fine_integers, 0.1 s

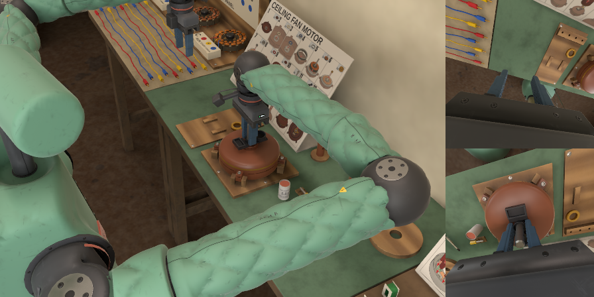R 610 155 99, -1 0 -100, 2 100 0, 24. L 586 504 198, 0 -1 -100, 7 -100 0, 50. Camera 59 -757 963, 35 68 -65, 89 -46 -1
61033,15508,9884,-343,-31363,-30,2365,58639,50382,19755,31348,1091,-52,4984

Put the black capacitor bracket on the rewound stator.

60995,15548,9838,-340,-31356,-10,3464,58641,50386,19758,31346,1088,-60,4984
